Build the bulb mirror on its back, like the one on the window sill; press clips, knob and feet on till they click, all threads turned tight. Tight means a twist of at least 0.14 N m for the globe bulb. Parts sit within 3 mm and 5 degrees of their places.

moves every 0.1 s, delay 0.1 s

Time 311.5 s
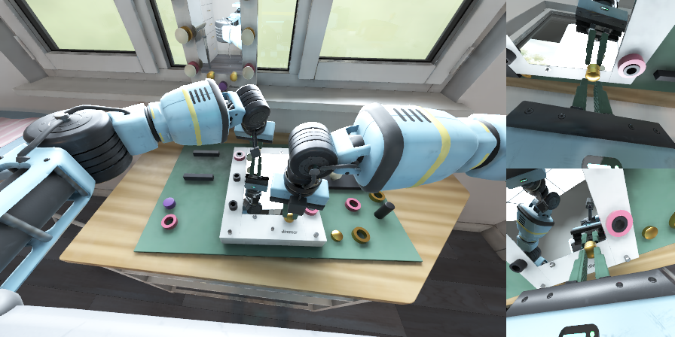C548 R523600302501600500598499479014e596534286 L503597366509590543402500521013e432544302

R501497501
R501495501
hold
hold
hold
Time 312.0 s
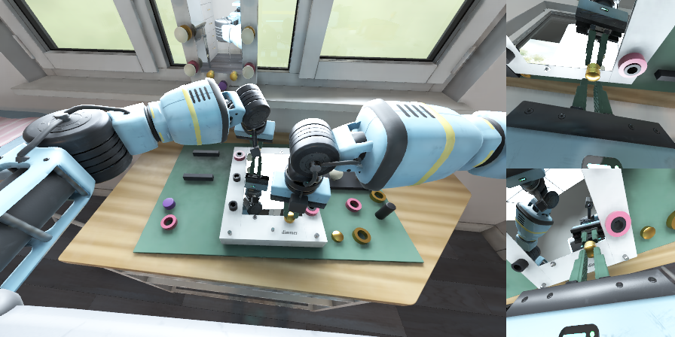C548 R523599301501600499598498479014e597534285 L503597366509590543402500521013e432544302

R503498507502500500511
R506496516503499499500
R511496531505498499500
R515498543506497499500
R518498550507497499500
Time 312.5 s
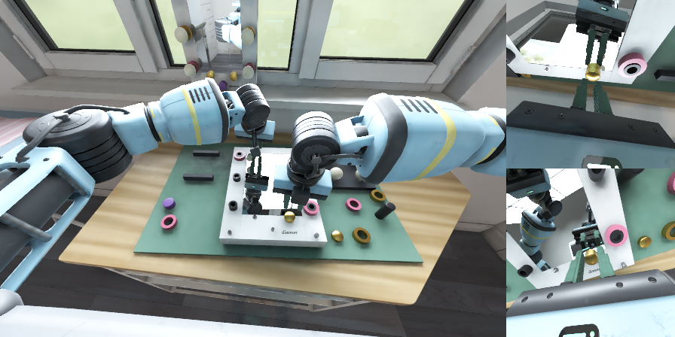C548 R526597308502600504598498480025e597533284 L503597366509590543402500521013e432544302

R518498552508497499500
R518498552509497499500
R518498552509497499500
R518498553509497499500
R518497553509497499500 L501500499
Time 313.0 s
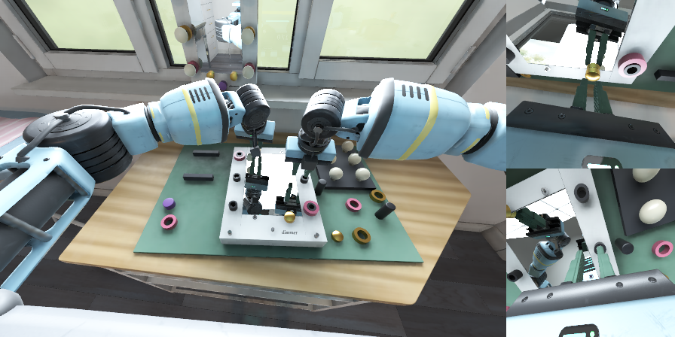C548 R536596336504598518599499486025e598535284 L503597366509590543402500521013e432544302

R518497553509496499500 L503498496500503500500
R518498553509496499500 L507496490500506500530
R517499553509497500500 L514496481500510500500
R517501551509497500500 L520498473500514500500
R515511546508497500500 L524499468500517500500
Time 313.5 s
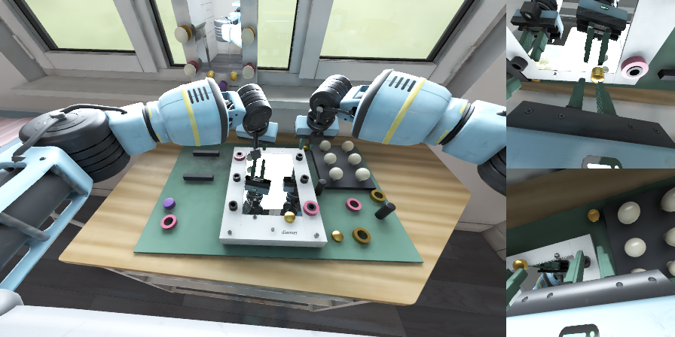C548 R547595365503594533600499492025e593538287 L506596361513590542404500529029e431544302

R512520538508497500500 L525500467500518499500
R506522522506498500500 L525500466500518499500
R501518508503499500500 L524499466499518500500
R498510501 L525498465499518500500
L525499466500518500500e506498501
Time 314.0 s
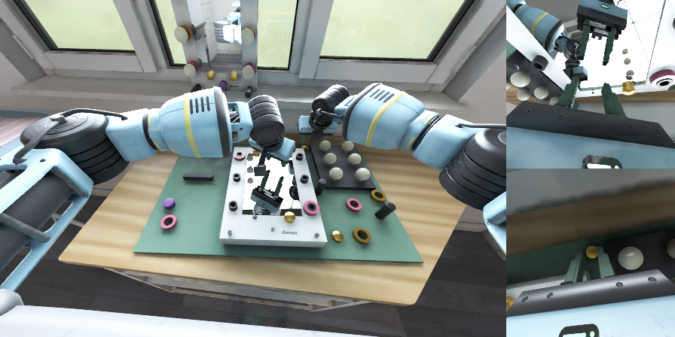C548 R552604380502590543600499496025e586545289 L520595343526590536419500559043e431545301

Re502497500 L525499466500518500500
R500500500 L524499465500518500500
L524497465500517500500
L524499465500517500500
L524499466500518500500
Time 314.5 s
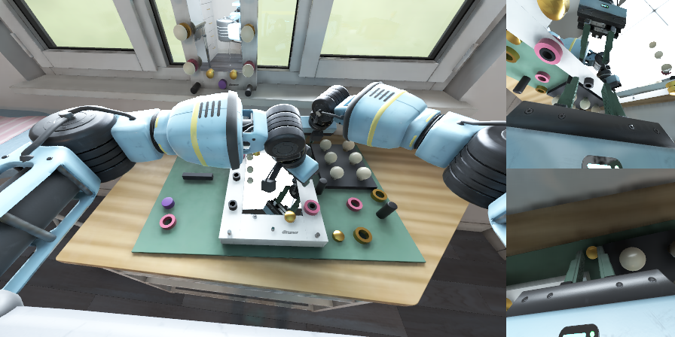C548 R552603380502590543600499496025e586543289 L533593323537590525443500582043e436543302

L524499465499518500500
L524499465499518500500e518499499
L524500465500518500500e519499498
L523502466500518500500e520502497
L523505466500518500500
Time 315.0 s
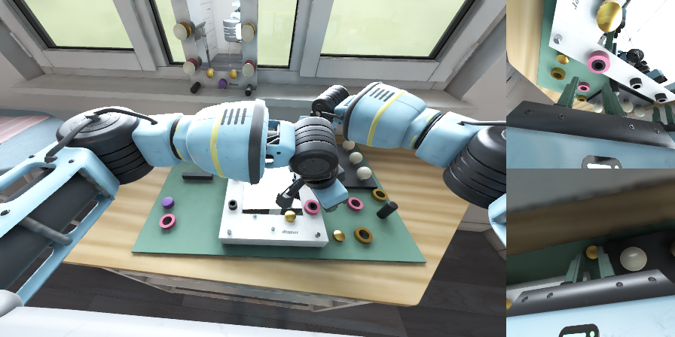C548 R552603380502590543600499496025e586543289 L546592304543590511474500597043e445544301

L519514471500517500500
L514520478500515500500
L507521488500510500500
L503517495
L500509500500501499500
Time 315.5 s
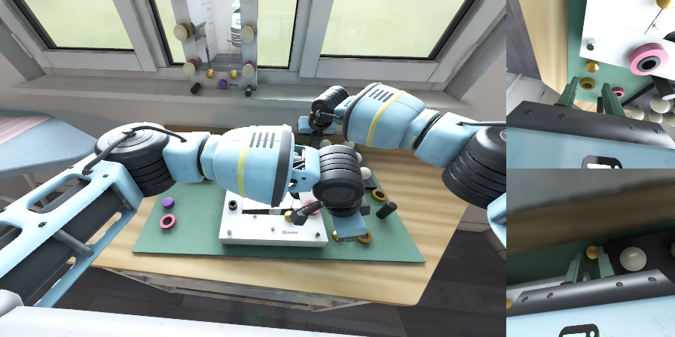C548 R552603380502590543600499496025e586543289 L555600291544590499503500600043e454550299

L500503500
L500500500500500500500
L500500500
hold
hold
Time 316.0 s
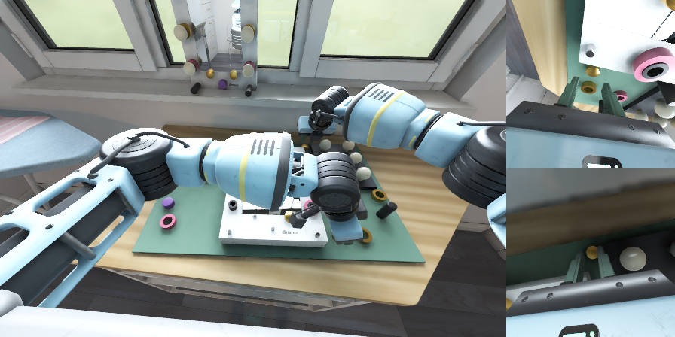C548 R552603380502590543600499496025e586543289 L555602290544590499504500600043e454551299

R501504502
R502508504
R502511504500500499500
R502511504
R500508502
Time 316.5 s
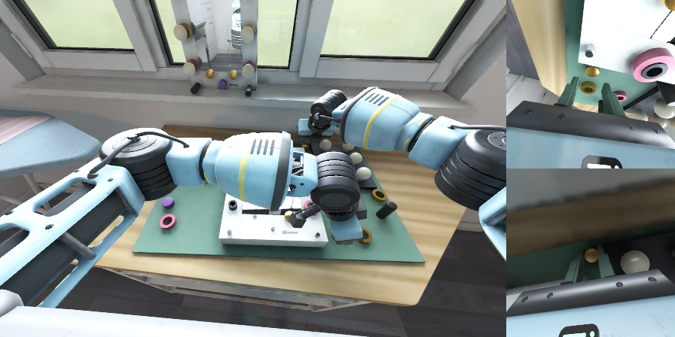C548 R553607382503590543600499496025e585545289 L555602291544590499504500600043e454551299

R499505501
R496504500
R492504500
R489504500
R489503500
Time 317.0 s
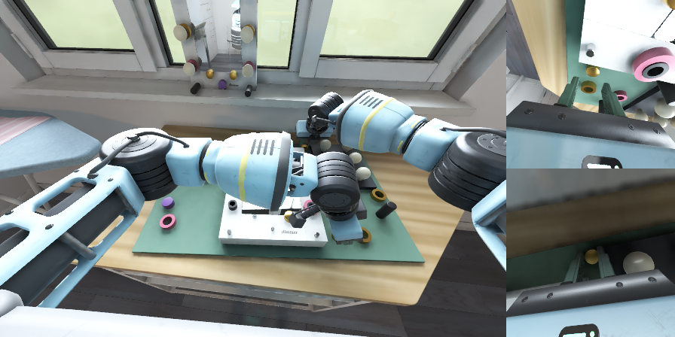C548 R551608382504590543600498496025e583546290 L555602291544590499504500600043e453551299

R494499500
R498495500500500501518
R500491498
R500489496
R499490495
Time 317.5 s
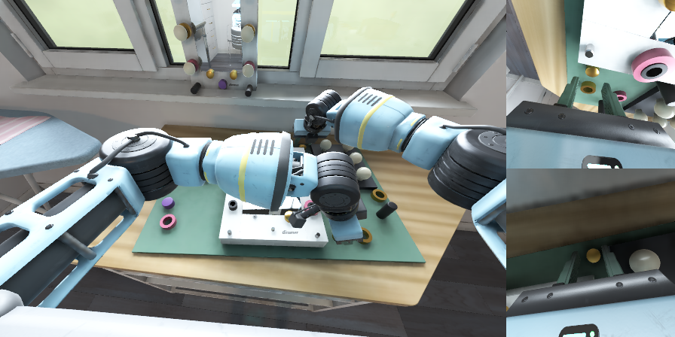C548 R549606381503590543600499496043e582545290 L555602290544590499504500600043e454551299

R500492496
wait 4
R500500500
hold
hold
R501506500500500500494 L499506500
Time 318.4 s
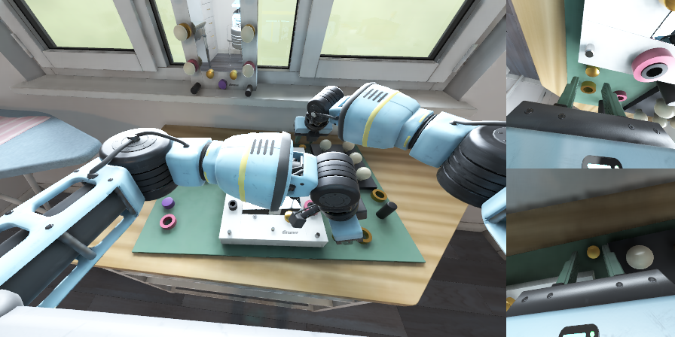C548 R549603380503590543600499496043e584543290 L555602291544590499504500600043e453551299

R502512500 L498513500
R502516500 L498517500
R501515500 L499516500
R501511500 L500511500e499502500
R501505500 L500506500
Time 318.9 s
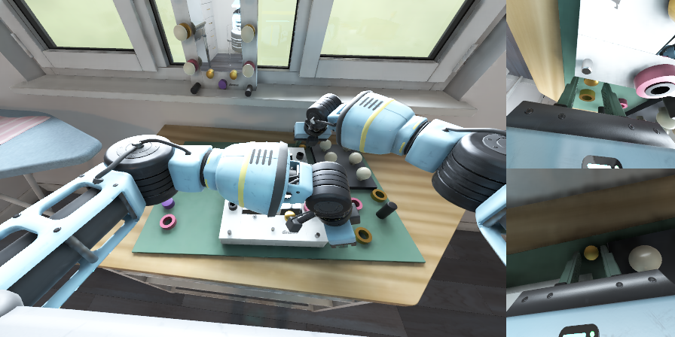C548 R550610380503590543600499496037e584547290 L554609291544590499504500600043e453555298

R500501500
hold
R500501500500500500481 L500500500500500500474
hold
L500501500
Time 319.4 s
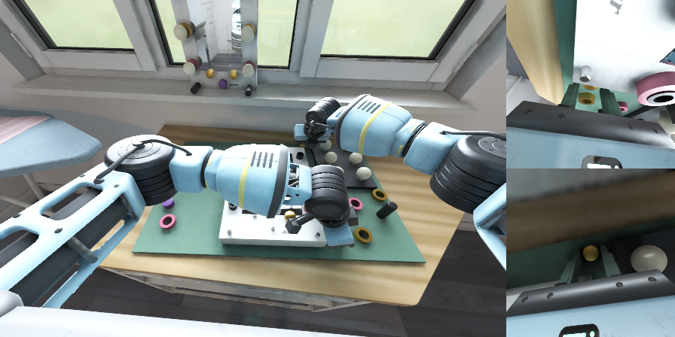C548 R550610380503590543600499496028e584547290 L554610291544590499504500600027e453555298

hold
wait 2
R500498500 L500499500
R500491500 L500491500
R498483498 L499479500
R489474493 L491466501
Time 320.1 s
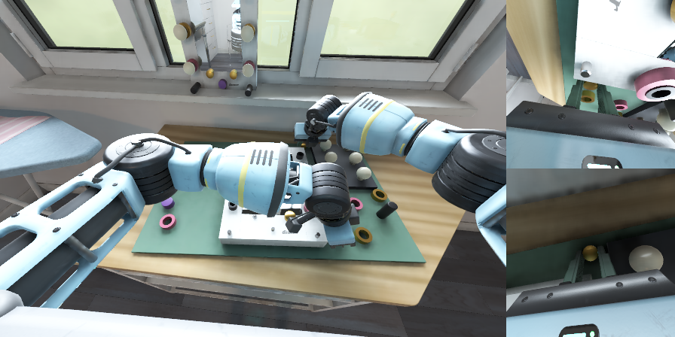C548 R550607380503590544600499496027e585545289 L554606291544590499504500600026e453552299

R479469486 L481459503
R469472479 L466466506
R462481475e496484501 L454479508e455487505
R460489474e491486503 L447491509e448493502
R464493476 L444498509e444500498
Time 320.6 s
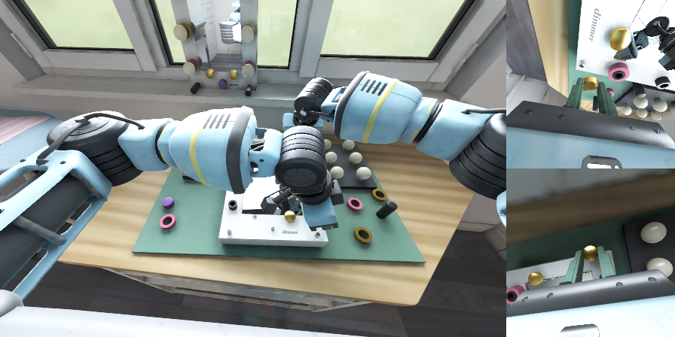C548 R535595370503590544600499496027e585538289 L538591293545589499503499600026e439545301

R476501483 L444502509e443502494
R488507492 L444502510e445502490
R496507497 L446503509e447502486
L451504508e453502484
L466508505
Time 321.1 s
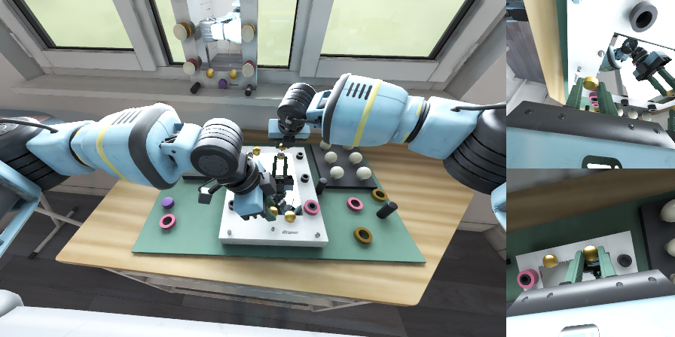C548 R526596364503590543600499496027e582536290 L505592299545589499503499600026e403546295

R500500500 L482511503
L494507502
hold
hold
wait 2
R500502500 L499502501
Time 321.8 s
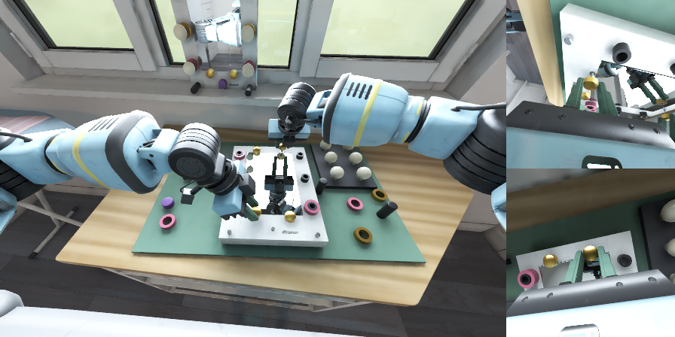C548 R526595364503590543600499496027e582536290 L500595300544590499504500600026e399547293

R500505500 L499504501
R500507501 L499506500
R500508501 L499508500
R500508500 L500512500
R500509499 L500513500
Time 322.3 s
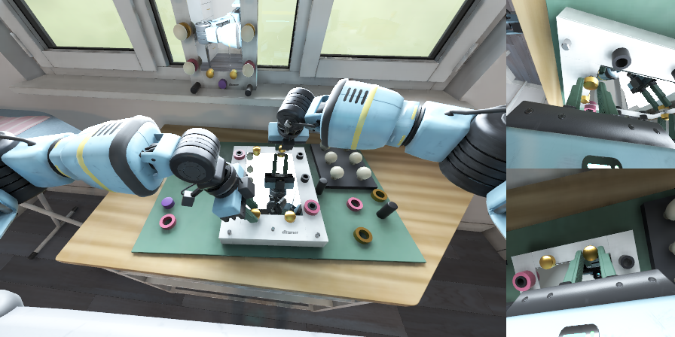C548 R526599364503590543600499496027e581537290 L500598300544590499504500600026e398549293

R500509500 L500509500
R500511500 L500506500
L500502500
L500498500
R501506500 L500498500499501501500
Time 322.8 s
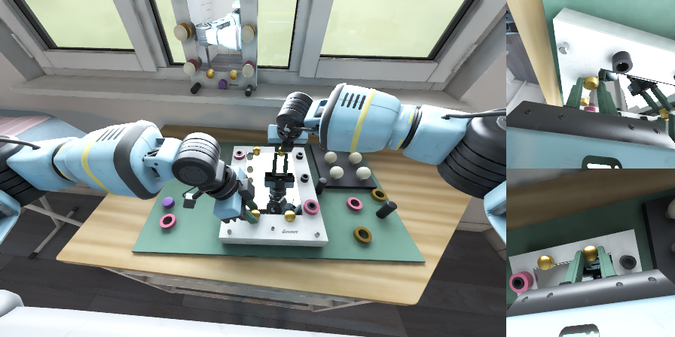C548 R526600365503589545600499496027e581538291 L500600300545589499503499600026e398551293

R501501500 L500497500
R501500500
hold
hold
L500500500500500500500
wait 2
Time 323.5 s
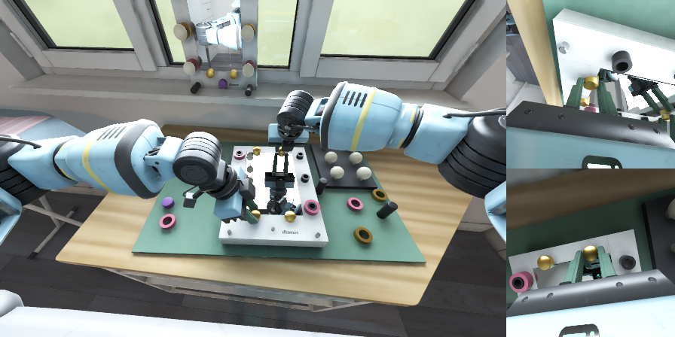C548 R526600364503590543600499496027e581538290 L500599300544590499504500600026e399550293

hold
R500500500500500500510 L500499500500500500512
R500500500500500500508 L500498500
R500499500
L500499500
R500497500 L500499500
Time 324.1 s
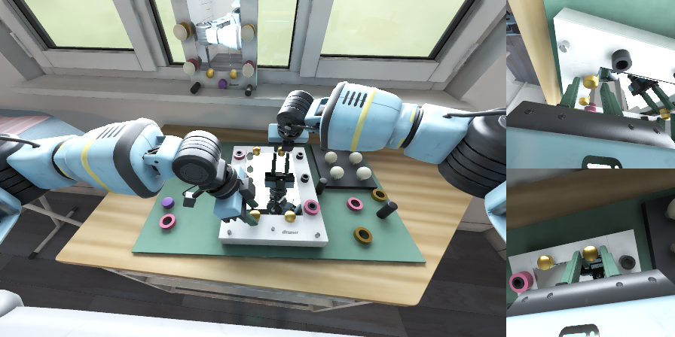C548 R526599364503590543600499496035e581538290 L500599300544590499504500600038e399550293

R500490500 L500498500
R500486501500500500478 L499495500
R500491505 L496489500
R500498507 L487485500500502503517
R500502505 L470487499500505507500
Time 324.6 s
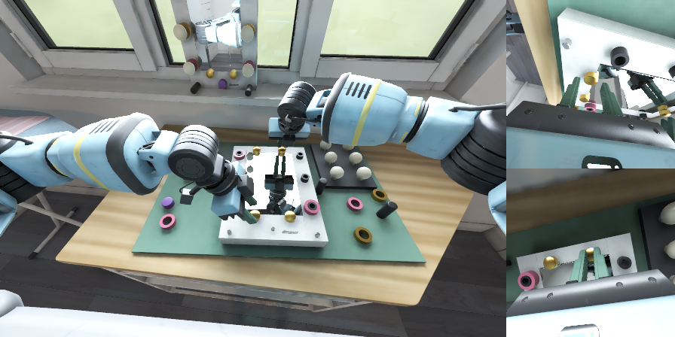C548 R526595366503590543600499496013e581536290 L499595300543590498504500600038e398549293

R500504502 L456493499501508510500
R500509500 L448501499501509511500e473489484
R500514500 L446506500501509512500e472491482
R501519499 L446508500502509512500e472495480
R501523499 L446509501502509512500e473496479
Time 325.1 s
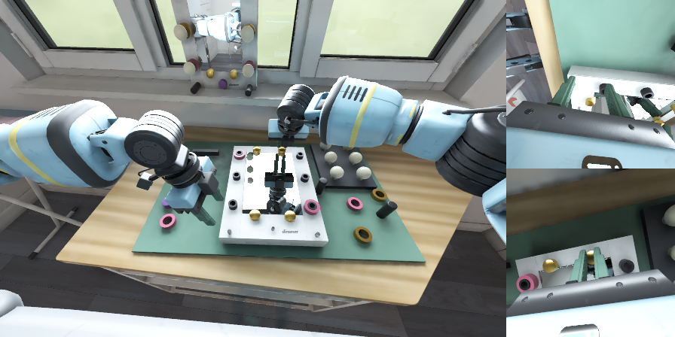C548 R526597367503589545600499496013e580538291 L473594300525597496519499598055e386543286

R501523499 L445510502502509512500e475497478
R501518499 L447510503503509512500e475498477
R501506500 L450510503503509511500e478499477
R501497500 L459511502503507509500
R501496500 L476513501502504506500
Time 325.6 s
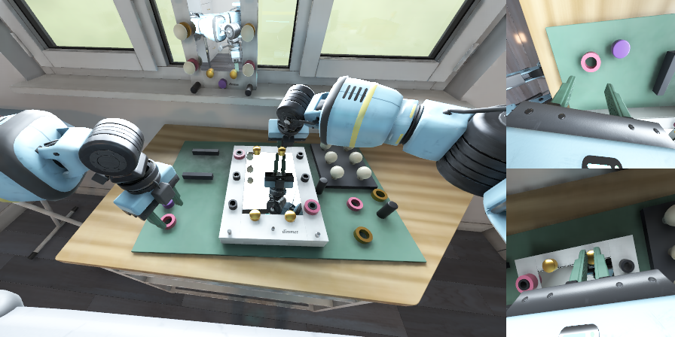C548 R526597366503590544600499496013e580537290 L443600300503600499537499593055e370542271

L491512500
hold
L500502501
R500499500
hold
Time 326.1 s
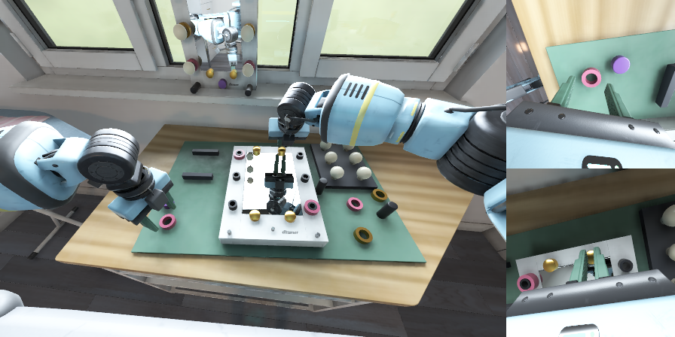C548 R526596366503590543600499496013e580537291 L441603300501600500538500593055e369543270

hold
hold
R503494496499499500500
R509489491498497500540
R520489479495492500540
R530495468492488499538
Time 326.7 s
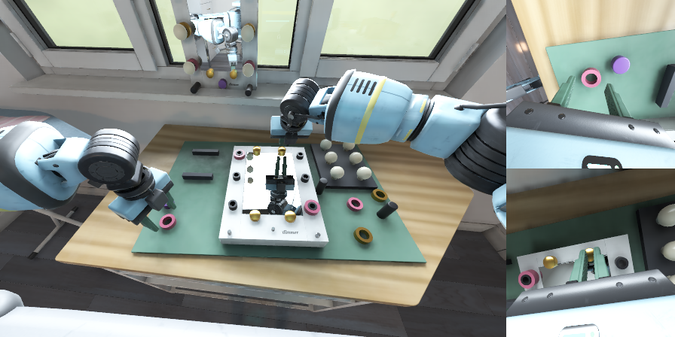C548 R528593365502591542600499498017e583535290 L441603300501600500538500593055e370543270

R536498462491486499500
R538500460490485499500
R539501460489485498500
R538502460489485497500e537497475
R539502459490485497500e534497474
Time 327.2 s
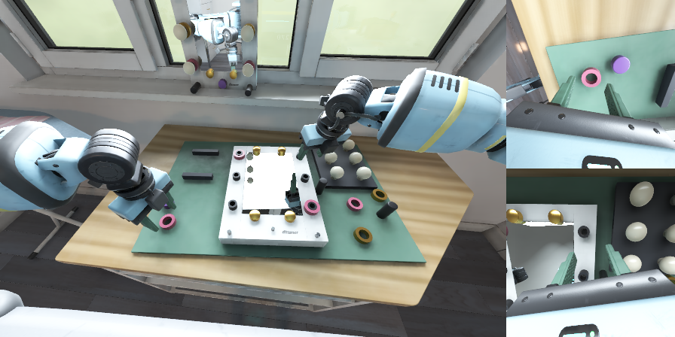C548 R546592345495596526597499524055e606534279 L441603300501600500538500593055e369543270

R540502459490485497500e533499472
R540502460490485496500e530498472
R539507460490485495500
R534514464491486495500
R529522471492487495500
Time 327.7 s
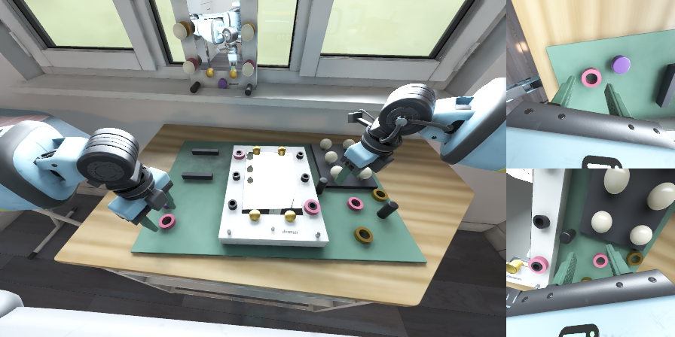C548 R567593323496600508587499550055e623533264 L441602300501600500538500593055e369543270

R517524483495491496500
R506519494497496498500
R501510499
R500503500500500500500
hold
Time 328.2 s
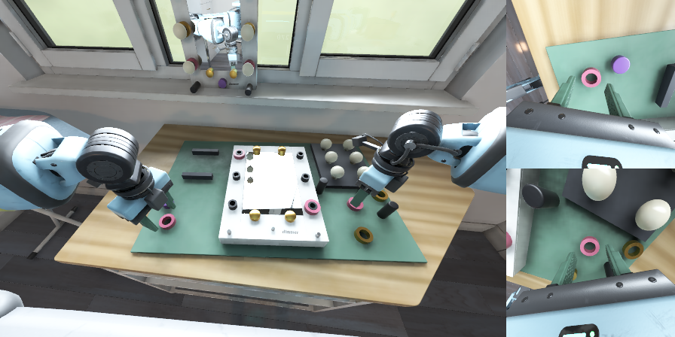C548 R575602315501600499579500561055e627537260 L441602300501600500538500593055e369543270

hold
hold
R499507500 L500506500
R499513499 L499512501
R499517499 L499516501
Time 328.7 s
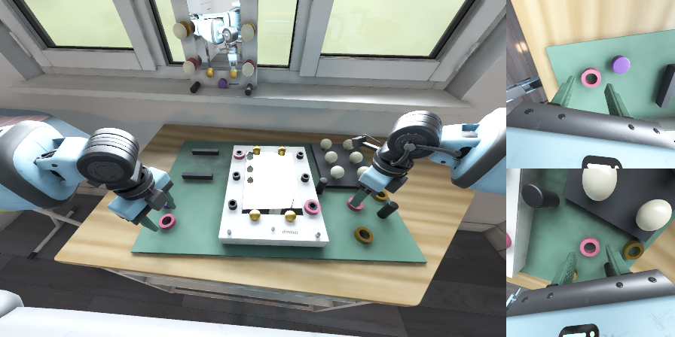C548 R575603315501600500579500561055e627537260 L441603300501600500538500593055e369543270

R499516500500500501500 L499516501
R500512500 L500512500
R500506500 L500506500
R500502500 L500502500
hold
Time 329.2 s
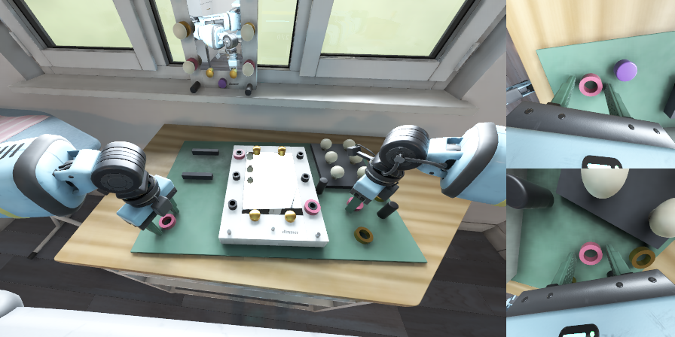C548 R575610314500600500579500561055e627540260 L441610300501600500538500593055e370546270

R500500500500500500477 L500500500500500500477
hold
hold
R500501500
hold
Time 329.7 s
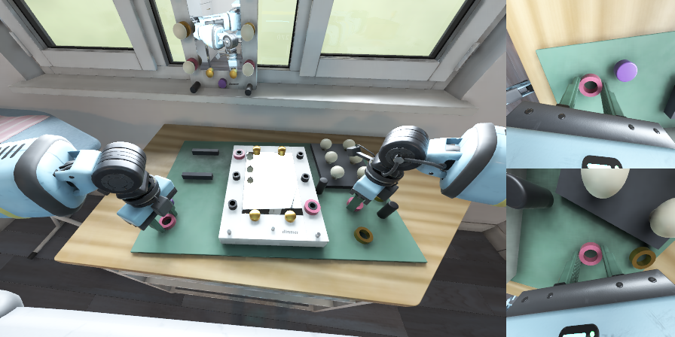C548 R575611314500600500579500561039e627540260 L441610300501600500538500593039e370546270

L500501500500500500493
R500499500 L501500500500500500504
R500491500 L506495501e504495505
R499479501 L514489502e509493511
R495466507 L527484504e518492521
R489460515 L539481506
R479467527500500499500 L545479508
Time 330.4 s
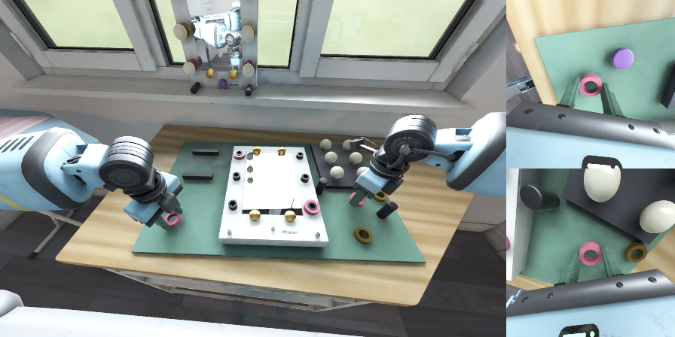C548 R574603316500600500579500561039e626537261 L447607301501600500538500593039e374544275

R471479537e467487534 L547478508
R465490542 L548478508
R464497543 L548479507e545488526
R465500544 L547483507e545488522
R465501544 L543489506e540492517
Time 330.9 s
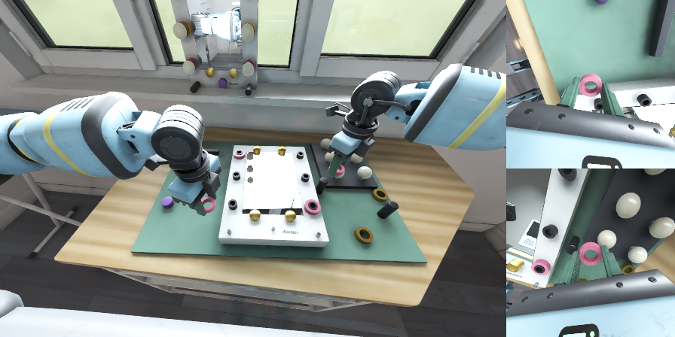C548 R556592337501600499579500561039e603532281 L475594306500600500538500593039e401538294

R465503542 L528500504
R468503539 L513509502
R478508527500500499500 L503509501
R489510515
R498508506501500500500 L500500500
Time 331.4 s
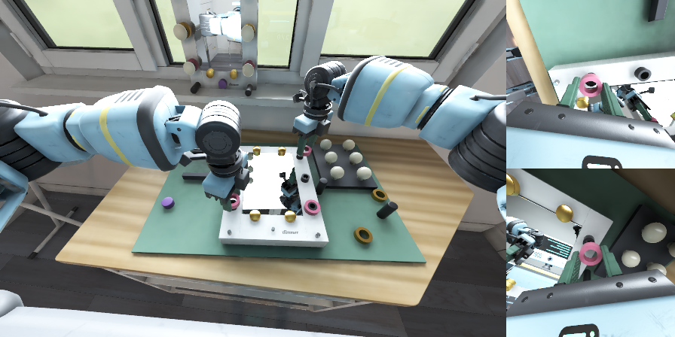C548 R542593355501600499579500561039e581535290 L486595307501600500538500593039e409539297

hold
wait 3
R500500500
hold
hold
R499501499 L500502500
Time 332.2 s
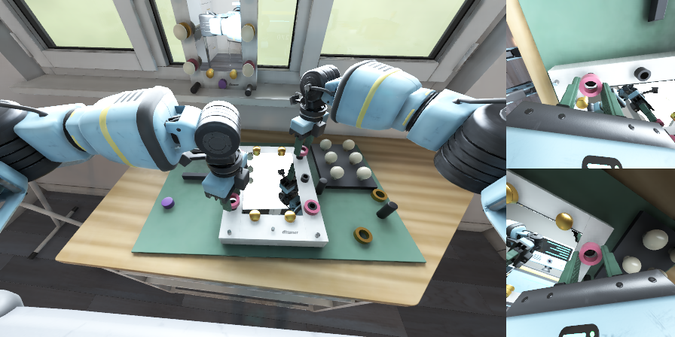C548 R541595357501600499579500561039e579536291 L485595307501600500538500593039e408539297

R498503499 L500504500
R499505499 L500506500
R500507499 L500508500
R500511500 L500511500
R500513500 L500512500
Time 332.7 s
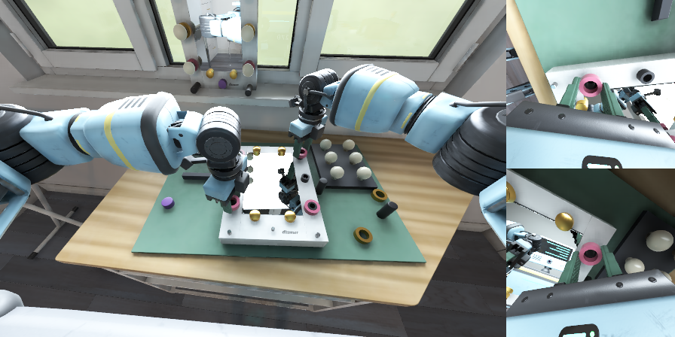C548 R541599357501600499579499561039e579538291 L485599307501600500538500593039e408541297

R500509500 L500508500
hold
R500500500500500500504 L500500500
hold
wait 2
R500500500500500500512 L500500500500500500511
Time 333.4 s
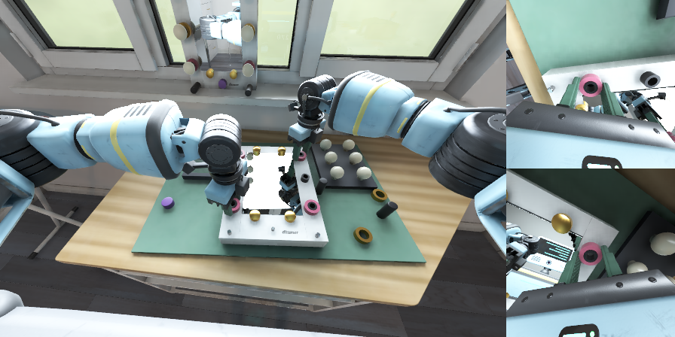C548 R541601356501600499579500561039e579539291 L485601307501600500538500593039e408542297

hold
hold
hold
R500499500 L500499500
R500498500 L500497500
R501493500 L499493501
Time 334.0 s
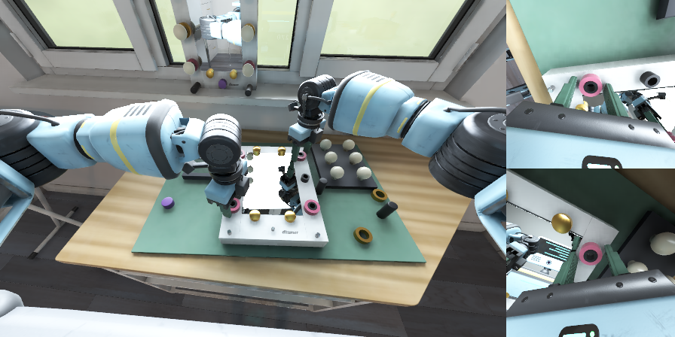C548 R541601356501600499579500561051e579539291 L485600307501600500538500593050e408542297

R503486498 L496487501500499500500
R512482492500500500504 L488485502500494500497
R527483484 L477487503500488500500
R539487478 L468492504500483500500
R544494474 L464497505500481500500e468497485
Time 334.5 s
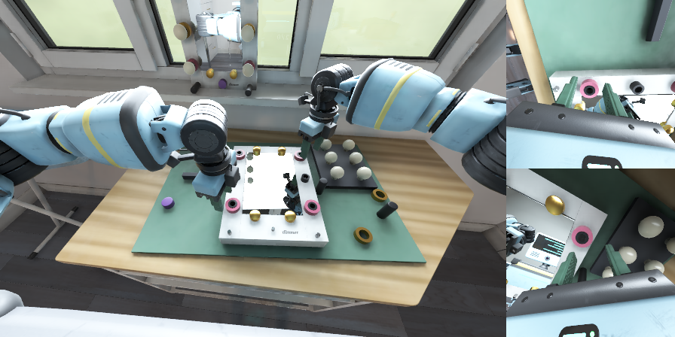C548 R549593352501600500579499561055e587535289 L478594309501600500526500597047e403540295

R545498473 L463502505500481500500e468497483
R546500472 L462504506499482500500
R546500473 L462504506499482500500
R546501473 L462505505500481501500
R545501473 L463505505500481501500
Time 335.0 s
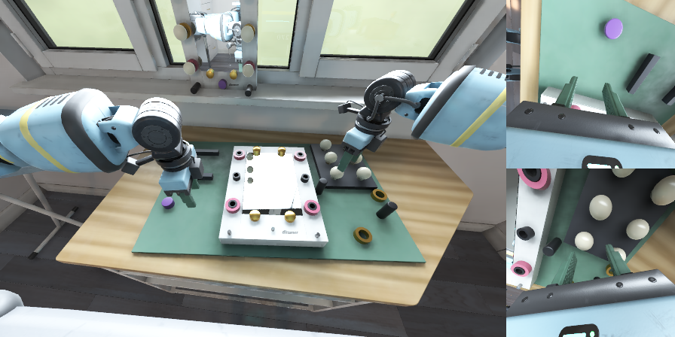C548 R573593337501600500579500561055e613534274 L458596312501600500490500600047e386540286

R545503473500500500500 L463506506500482500500
R542509475e528502467 L463506506500482500500
R536519478 L465507505500482501500
R525523485 L473509504500486501500
R512522493 L486512503500492500500
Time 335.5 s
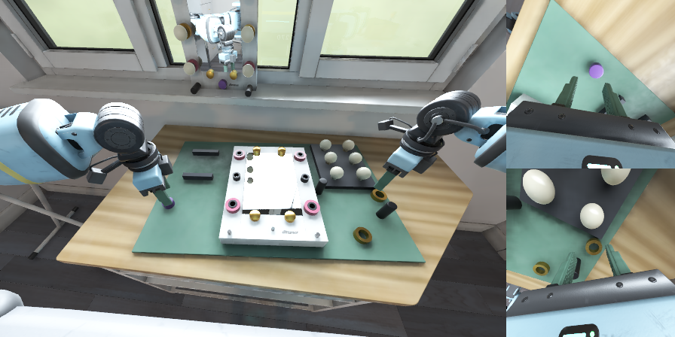C548 R595599323501600500579500561055e629536257 L438599315501600500457500590047e373542274

R503514499 L495511501
hold
R500501500
R500500500
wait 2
R500506499 L500507501e502500502
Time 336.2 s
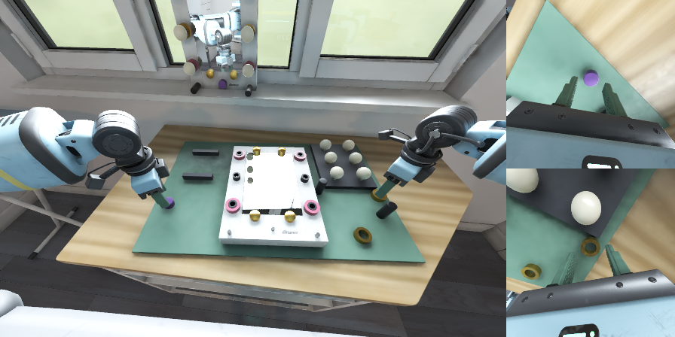C548 R597604322501600500579500561055e631538255 L436603315501600500454500589047e371544272

R500512499 L500514501e502502502
R501517499 L501518501e502505502
R500516500 L501518500
R500512500 L500513499
R500506500 L500506499
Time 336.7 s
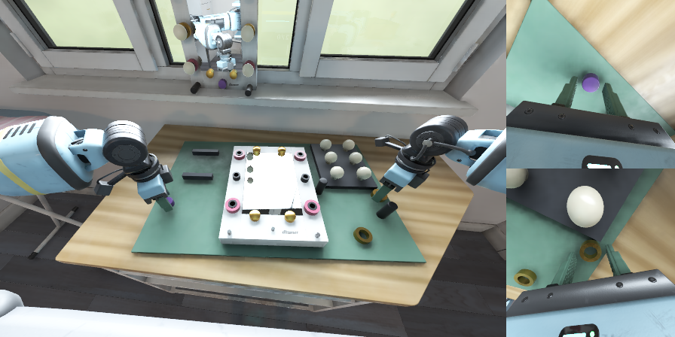C548 R597609322501600499579500561055e631541255 L436609315501600500454500589047e372545273

L500502500
hold
hold
R500500500500500501478 L500500500500500500474
hold
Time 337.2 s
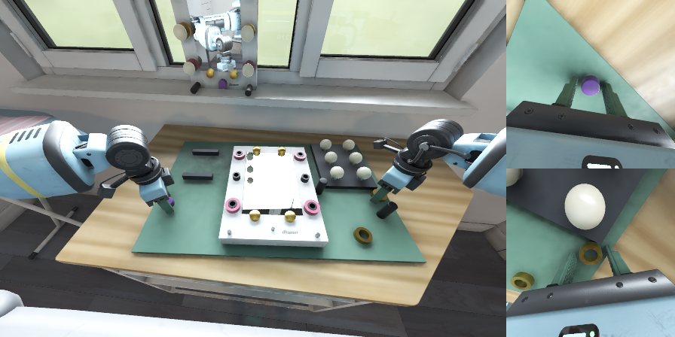C548 R597611322501600500579500561049e631541255 L436611315501600500454500589040e372546273

L500501500
hold
hold
R500500500500500499494
R499499500 L501499500
R498491500 L504493499
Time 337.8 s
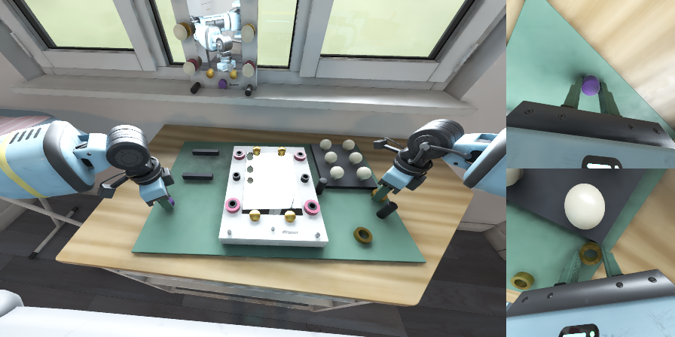C548 R597611322501600500579500561038e631541255 L436611315501600500454500589030e372546273

R495481501 L510486497500501500500
R483472503 L524482492500502500500
R468469505e489484515 L538482488500503500500
R456474508 L546484486500503500500
R449483509 L548486485500503500500e532492527
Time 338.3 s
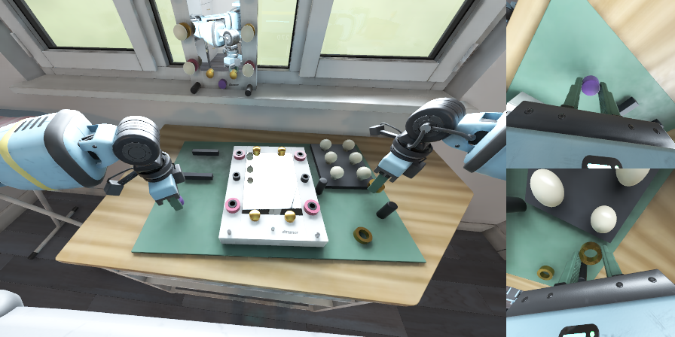C548 R587599324501600500579499561038e628537258 L449603311501600500456500590030e376544278

R445488509 L549486485500503500500e535491527
R445490509 L549486485500503500500e539492526
R445491508 L549487484500503500500e541494524
R445491509 L550486485500503499500e544494522
R447496508 L550487484500503499500e544492519
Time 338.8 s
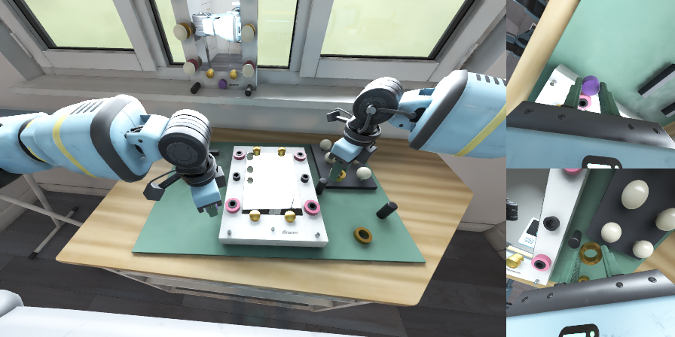C548 R557592329501600499579499561038e613532274 L475596303500600500462500592030e396540292

R452500508 L549487485500503500500
R468507505 L550487485500503500500
R486514502 L550491484500503500500
R497510501 L547499485500503499500
L540509487500503499500e541501503
